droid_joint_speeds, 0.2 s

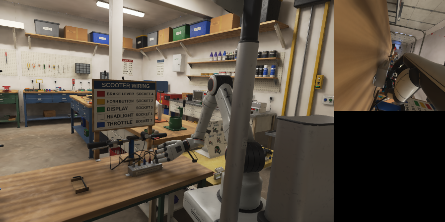R joints 10 37 116 -76 -96 -14, 561 186 48, 58 70 -42, -73 67 11, 0, tips 22 54 154, 27 80 157, 9 64 89, -14 61 80, -31 60 72. Torso joints 512. Camera -478 556 522, 91 -38 -16, -38 -92 5

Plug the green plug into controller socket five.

[0.00, -0.02, 0.01, 0.00, 0.00, 0.01, 1.00, 0.003, -0.012, 0.007, 0.001, 0.007, 0.003, 0.000, 0.000, 0.000, 0.000, 0.000, 0.000, 0.000, 0.000, 0.000, 0.000]
